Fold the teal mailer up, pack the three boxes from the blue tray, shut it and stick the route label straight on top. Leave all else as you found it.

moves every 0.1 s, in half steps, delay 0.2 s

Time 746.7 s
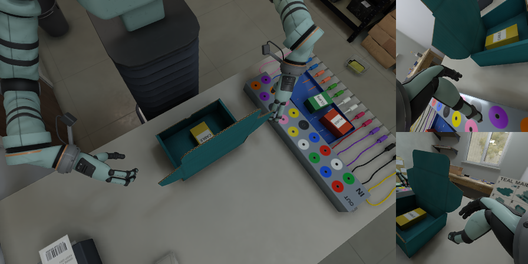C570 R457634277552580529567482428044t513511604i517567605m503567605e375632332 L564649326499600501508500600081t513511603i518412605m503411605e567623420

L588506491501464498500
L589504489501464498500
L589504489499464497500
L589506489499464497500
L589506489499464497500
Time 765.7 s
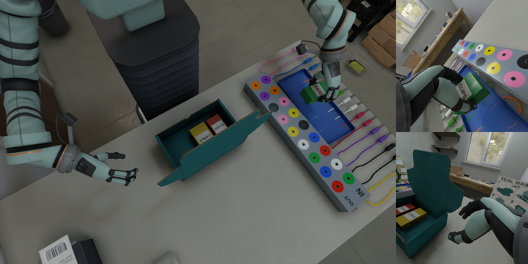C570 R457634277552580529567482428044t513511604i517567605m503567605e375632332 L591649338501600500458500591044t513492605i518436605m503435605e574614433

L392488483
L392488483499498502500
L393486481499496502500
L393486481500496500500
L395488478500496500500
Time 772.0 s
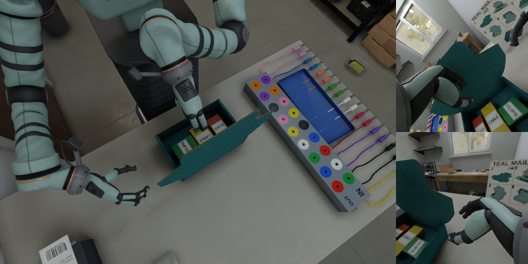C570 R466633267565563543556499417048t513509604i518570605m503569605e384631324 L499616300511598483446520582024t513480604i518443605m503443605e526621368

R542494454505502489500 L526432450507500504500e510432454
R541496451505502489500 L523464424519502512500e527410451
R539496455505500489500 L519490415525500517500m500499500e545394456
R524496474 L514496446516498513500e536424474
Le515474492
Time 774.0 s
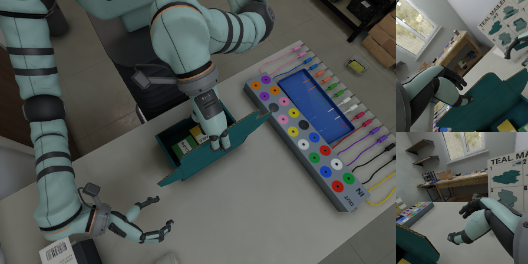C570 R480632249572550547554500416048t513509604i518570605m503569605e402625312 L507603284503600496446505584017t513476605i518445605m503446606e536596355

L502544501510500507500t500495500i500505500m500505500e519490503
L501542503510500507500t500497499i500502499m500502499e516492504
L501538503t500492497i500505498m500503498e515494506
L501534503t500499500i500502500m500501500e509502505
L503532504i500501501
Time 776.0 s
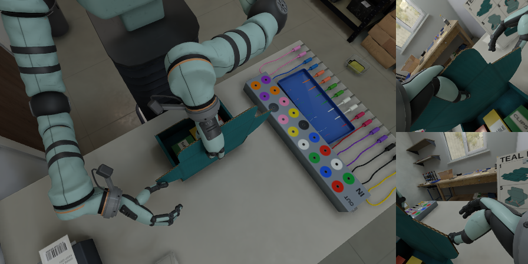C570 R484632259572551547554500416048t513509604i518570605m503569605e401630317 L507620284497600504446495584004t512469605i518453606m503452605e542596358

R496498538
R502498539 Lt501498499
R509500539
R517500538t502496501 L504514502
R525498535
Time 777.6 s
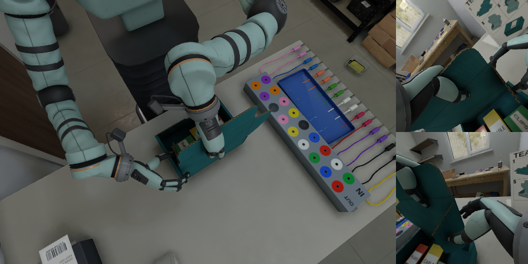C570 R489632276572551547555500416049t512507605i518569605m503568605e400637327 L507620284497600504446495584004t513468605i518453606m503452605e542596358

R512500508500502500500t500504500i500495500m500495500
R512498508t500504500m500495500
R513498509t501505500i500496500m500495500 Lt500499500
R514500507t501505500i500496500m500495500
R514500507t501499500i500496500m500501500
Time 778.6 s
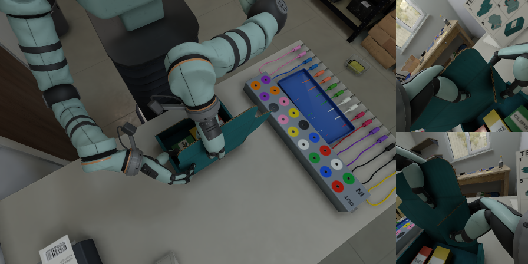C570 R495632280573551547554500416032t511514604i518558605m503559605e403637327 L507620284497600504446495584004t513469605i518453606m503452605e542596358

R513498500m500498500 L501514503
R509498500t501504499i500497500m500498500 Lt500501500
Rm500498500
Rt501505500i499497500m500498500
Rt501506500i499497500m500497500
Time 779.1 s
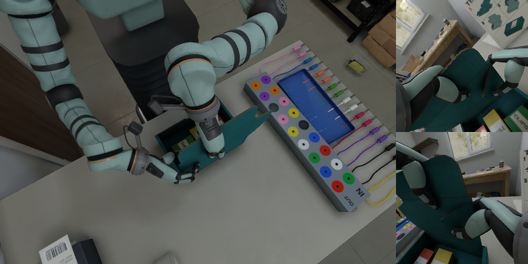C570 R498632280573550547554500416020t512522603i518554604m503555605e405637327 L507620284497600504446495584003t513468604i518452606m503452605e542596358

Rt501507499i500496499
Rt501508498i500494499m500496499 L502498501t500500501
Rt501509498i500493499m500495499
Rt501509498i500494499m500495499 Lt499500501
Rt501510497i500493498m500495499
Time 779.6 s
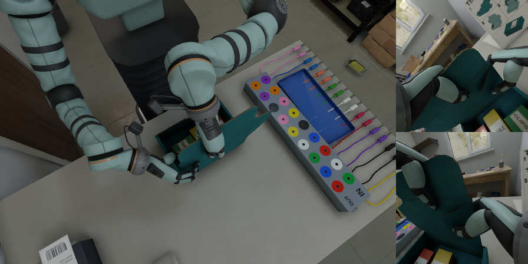C570 R498632280573550547554500416013t512526603i518551604m503552604e405637327 L507620284497600504446495584005t513470604i518452606m503452605e542596358

Rt501510497i500492497m500495498
Rt501509497i499492497m501494498 Lt500498499
Rt500508498i499492497 Lt500497499
R498496504 L501508503
R495496506i500492497 L498518504t500497499
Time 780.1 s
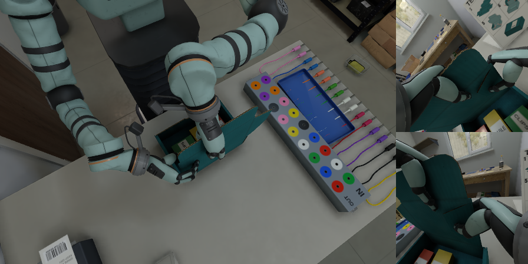C570 R498632280573551547554500416005t513531602i518548604m503549604e405637327 L507620284497600504446495584006t512471605i518452606m503452605e542596358

Rt501508497i500491497m500494498 L498520504t500496499
R498496504
Rm500493497
Rm500492497 Lt501495498
Rt501507498 Lt501494498
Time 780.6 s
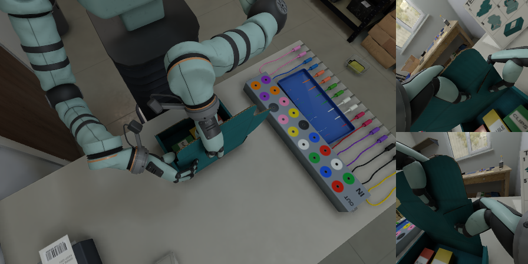C570 R497632280573551546554500416004t512532602i518548605m504550605e404637328 L507620285497600503446495584006t512471605i518452606m503452605e542596358

hold
Lt502493498
Lt502492498
hold
L502518501t502492498
Lt502491498
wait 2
L500498500500500500500t502491498
Rm500492496
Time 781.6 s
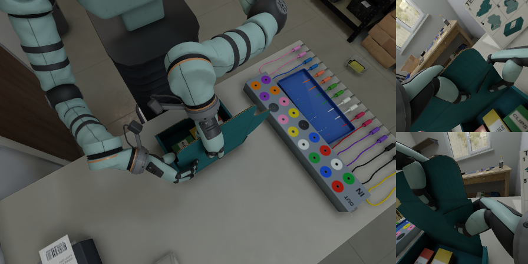C570 R498632280573551546554500416004t512532603i518548605m503549605e404637327 L507620285497600504446495584006t512470605i518452606m503452605e542596358

hold
Lt502491497
Rm501494497
hold
hold
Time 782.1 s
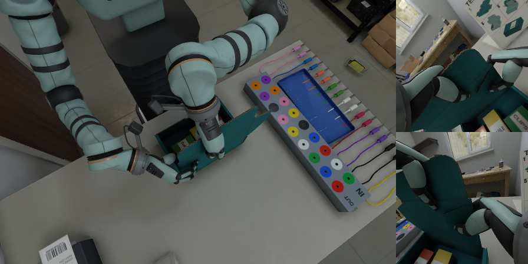C570 R498632280573551546554500416004t512531603i518548604m503548605e404638328 L507620284496600504447495584004t513469605i518452606m503452605e542596358

hold
L501498503500500500500
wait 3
R490498506t500505498i499494498m500496498 Lt502496498i500497500m500497500
R483498507t500501500i500499500m500499500 Lt502500498i500494500m500494500
R479496502t500499500i500501500m500501500 Lt502501498
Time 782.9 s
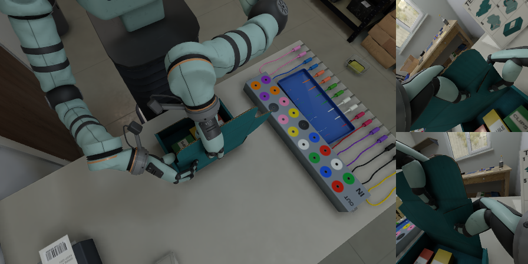C570 R497632280573550547554500416004t513531603i518548605m504548605e403638328 L507620284496600505447494585005t513469604i518452606m503452605e542596358

R477496497t500498500 Lt501500498
R479498494t500498500i500500499m500501499 Lt500500499
R481500493t500498500i500500499m500501499
R482500491t500494500i500505499m500507499 Lt500500499
R482498491t500486500i500513500m500511499 Lt499500500
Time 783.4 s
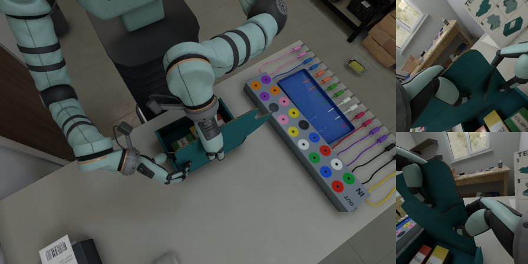C570 R492632279573550547554500416013t513527604i518552605m504552605e399637328 L507620284497600505447494584014t514473603i518447606m503446605e542596357

R484498492t500479500i499519500m500516500
R480496490t500482499i499513500 Lt499501501
R462490478t500492500
R445484472t500500501i500501500e471486487
R461486480t500503501 Lt500501501
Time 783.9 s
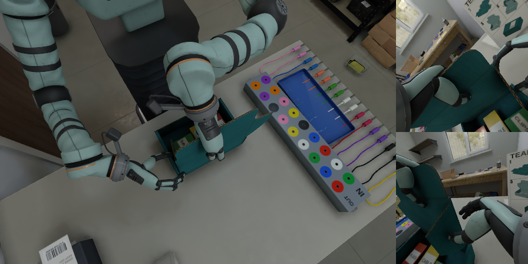C570 R484632275573551547554500416050t513506604i517569605m504568605e394636326 L507620284497600505447494584015t513474604i518446606m503446605e542596358

hold
hold
hold
hold
hold
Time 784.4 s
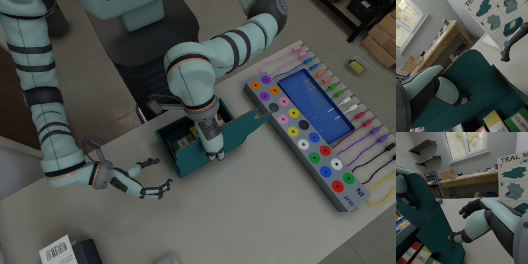C570 R479630272573550547554500416048t513509605i518569605m504569605e392634325 L507620284497600505447495584016t513475605i518446606m503446605e542596358

R500496504
hold
Lt500499500
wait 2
R498468504490500511500t500505500i500494500m500495500 L499464506493498496500t499505500i500495500m500495500
R495440502482500522500t500511500i500489500m500489500 L498428513488498492500t499513500i500489500m500490500
R495430502480500526500t500511500i500489500m500489500 L497408514487500491500t500517500i500485500m500485500
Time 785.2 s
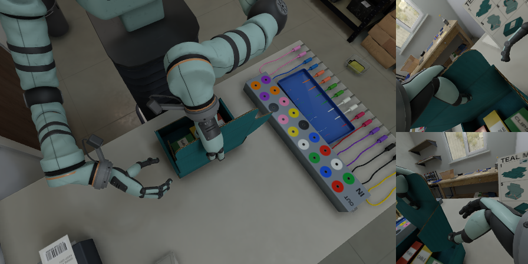C570 R479630272573550547554500416048t513509605i518569605m504569605e392634325 L507620284497600504447495584016t513475605i518446606m503446605e542596358

R495430502480500526500t500503500i500498500m500499500e492450446 L500402518485500494500t500513500
R493430501480502526500t501508498i500495499m500498499e496446446 L530426533486500506500t501507500
R495432502480502526500t500503500i500498500m500498500e498440447 L568458548486502518500
R503434504479500528500t500505499i500496500 L590486557487502525500
R508438506479500528500t499499501i500500501m500499501 L597502561487500529500
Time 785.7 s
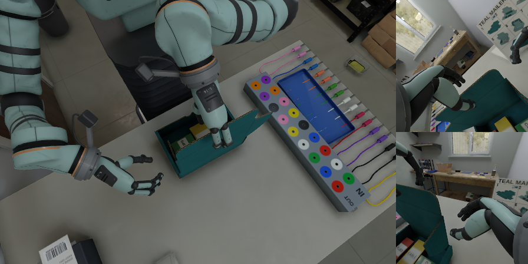C570 R476612271557575533553497416027t513520604i518559605m504561605e387618309 L511598289498600490446507584047t513491605i518431606m503431605e551590361

R517448511480500526500t500503500i500498500m500499500 L595508560487500529500
R528458519480500526500t500499500i500501500 L593510559487502529500e553562599
R539470525478502525500 L593510559487502529500e538562601
R550480530478502525500i500501500 L593514555487500529500e526558599
R557484534478502525500 L585530537486502531500e503564587
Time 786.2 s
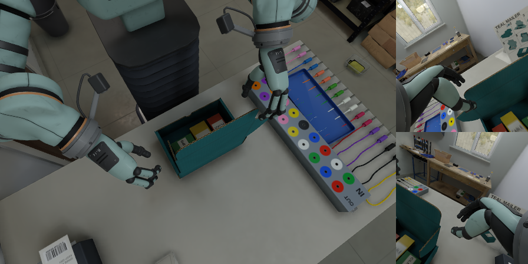C570 R481599273535592516554494416022t513523604i518557605m504558605e394601297 L536599305471593478446503584048t513491605i518431606m503430605e569606387

R559486535480502526500 L574550518484502532500e480572570
R564488537480502526500 L565566500482500531500e462572552
R571488541482502522500 L558576487481498528500e450568535
R576490545487502516500 L551580483481498528500e448558523
R577496551494500508500 L540580482480500530500e449548512
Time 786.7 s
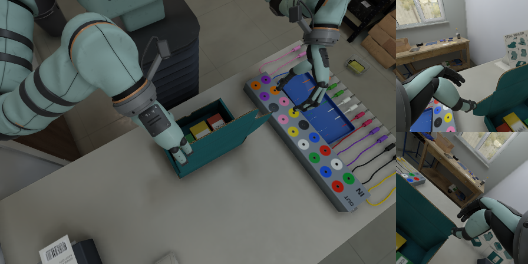C570 R497596282511599496554491416024t513521604i518558605m504558605e417588291 L557611310445576465447500585048t513491605i518431606m503430605e563624405

R577498555 L513578480480500530500e444544500
R570498552498500499500 L489572478482498527500
R540498532 L485542486489498517500
R510498512 L491510495
hold
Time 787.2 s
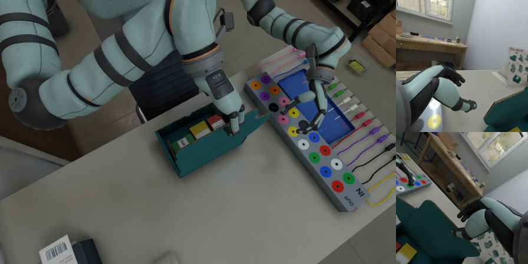C570 R518596295505599491554490416024t513521604i518558605m504558605e437582295 L562632304427551453446500584048t513491605i518431606m503430605e550635407

R496498500
hold
hold
R497496501 L495496502
R495496502 L493494501
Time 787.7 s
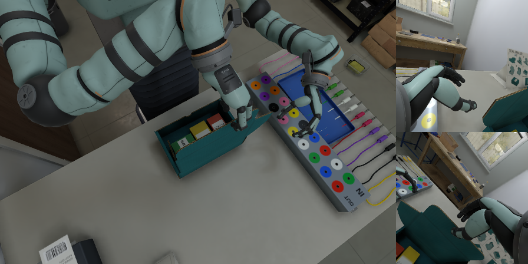C570 R518596295505599491554489416024t513521604i518558605m504558605e438582296 L562632304427550453446500584048t513491605i518431606m503430605e550635407

R493496501
hold
hold
hold
R499528497507506504500t500503500i500497500m500496500
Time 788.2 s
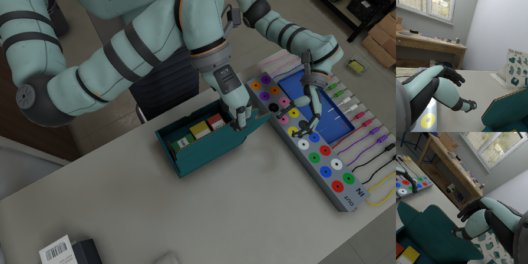C570 R518596295505599491554489416024t513521604i518558605m504558605e437582295 L561632304427550453446500584048t513491605i518431606m503430605e550635407

R502558492514512507500t500504500i500495500m500495500e506534510
R501560494514508507500
R499550497511502505500t500504500i500495500m500495500
R498544499509500505500i500495500m500495500
R498542499509500505500t500503500i500495500m500495500
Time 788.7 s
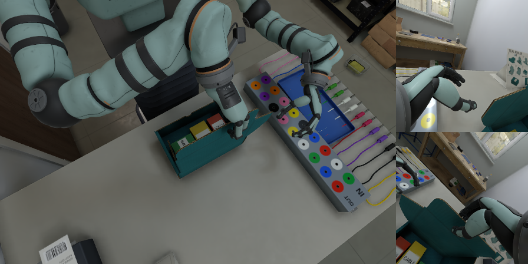C570 R518607294500600500550500413016t513525604i518553605m504553605e438589297 L561632304427550453446500584048t513491605i518431606m503430605e550635407

R497538501t500503500
R497534501t500504500
R497534501t500501500
R497530501t500503499i500496499m500498499
R497518501t500508498i500493498m500496499
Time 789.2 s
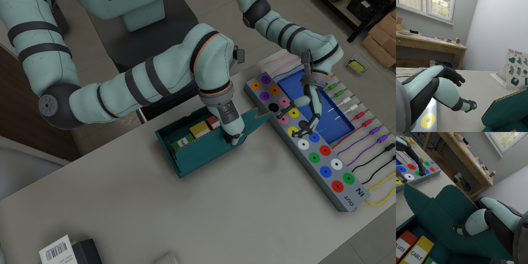C570 R519619293498600505549505413006t513529604i518548605m504548605e437595299 L561632304427550453446500584048t513491605i518431606m503430605e550635407

Rt501512496i499491497m500495498
Rt501511496
Rt501507497i500496498m500498499
Rt500505499i500497499m500499500 L497498496
Rt500504499i500498499 L482498486500504500500
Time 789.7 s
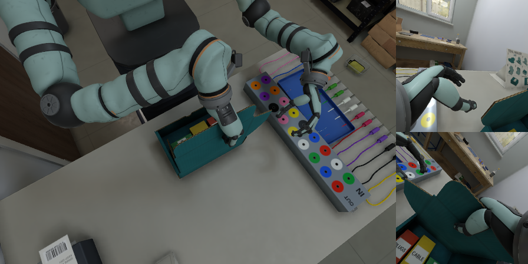C570 R519620294498600504550505413000t513532603i517544604m504545604e437596299 L561632304427550453446500584048t513491605i518431606m503430605e550635406

L467498476500506500500
Rt500503499 L463498472500506500500
Rt500502499i500499500 L464498477500506500500
Rt500501500m499500500 L473498500
L482496522
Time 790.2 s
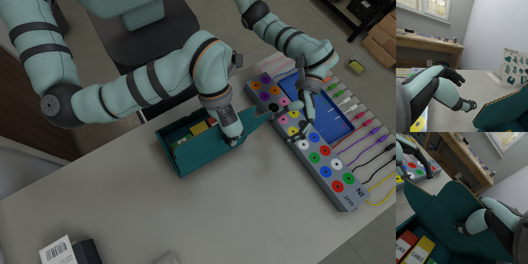C570 R519620293498600504550505413000t513532604i517544604m504545605e437596299 L554632299425550456449500586048t513491605i518431606m503430605e548635402

Ri500499500 L483498529
Rt500501500m501500500 L479498528e485514524
Ri500501500 L474500525e482514522
Rt501500500m501501500 L468500522e483514520
L464500518500502500500
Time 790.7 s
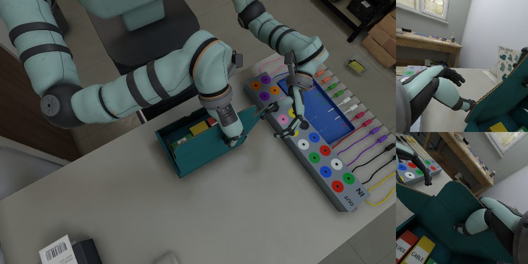C570 R519620294498600504550505413001t513530604i517544605m503545605e437595299 L549632305425550456450500587045t513489605i518431606m503430605e545638409

L461498509t499505500
Rt500502500i500503501m500502501 L461498502t499507500
L461498498
Rt500503500 L473498495t500508500
L488498496t501506499
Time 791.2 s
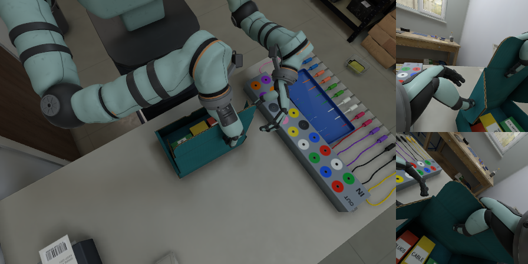C570 R519620294498600504550505413004t513529605i517545605m504546605e437596299 L540632308425550457450500587044t512487605i518431606m503430605e541641411

Rt500503500
Rt500504500
R498498499500500500500t500504499 Lt502502500
hold
Lt502500501
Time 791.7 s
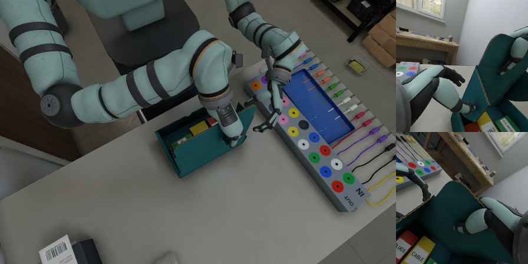C570 R519620293498600505550505413005t513530605i517548606m504547605e437596299 L537632308425550457451500587050t511494604i518431606m503430605e539642411

hold
Lt502498501
hold
R497504501t500503499 L494498499t502498500
R496512500 L480496490
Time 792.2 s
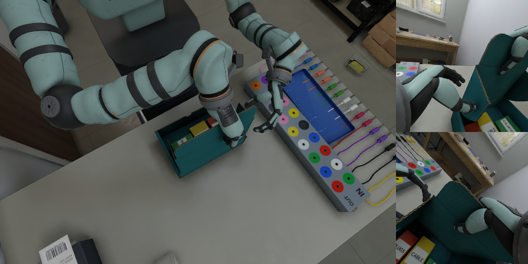C570 R519620293498600505550505413004t513531605i517548606m504547605e437595299 L537632308425550457451500587050t512493605i518431606m503430605e539642411

R495518502 L472496484t502498500
Rt500502499 L481498488
R496516498 L494498495
Lt502499500
Rt499500500
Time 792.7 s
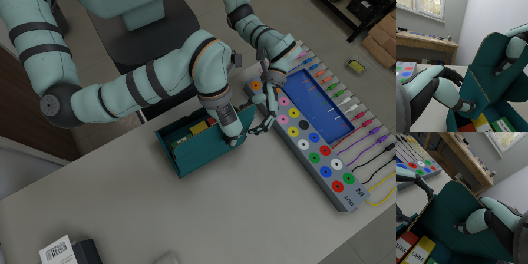C570 R518620294498600504550505413002t513533604i517548606m504547606e436596299 L533632306425550457451500587048t512491605i518431606m503430605e538642409

L497498496t501496500i500504500m500504500
Rt500499500m499500499 L491498495501498498500t500495500i500505500m500505500
L488498494m500505500
Rt500499500 L488500494t500495500i500505500m500505500
L487500491t500495500i500506500m500505500
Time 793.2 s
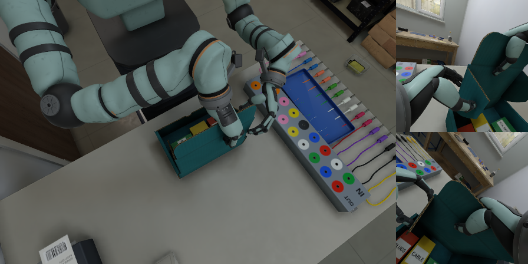C570 R519620294498600504550505413003t512532604i517548606m504547605e436596299 L533632306425550457450500587044t513490605i518434606m503433606e537642409

L487500491i500506500m500505500
L487498491t500495500i500501500m500500499e504498500
Rt500499501m501500501 L487498491t501499500i500503500m500501500e513496502
L485498490t501494499i500507498m500503499e509498500
L487500491t502489498i500511497m500506499e502498496
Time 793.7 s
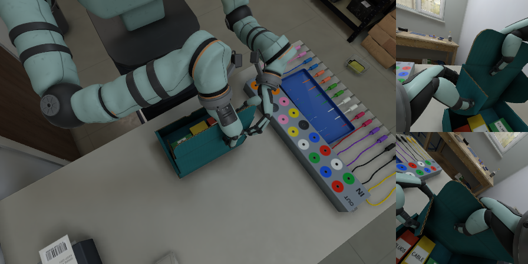C570 R519620294498600504550505413004t512531604i517548606m503548605e436596299 L530632304425550457450500587035t512485605i518438606m503438605e538642408

Rt501500500 L488500489t502485497i500513497m500507498
L488498487
L488498487t501488498i499511498m500506499
Rt501502500 L488498487t501491498i499511497m500506499
L490496488i499511497m500506499
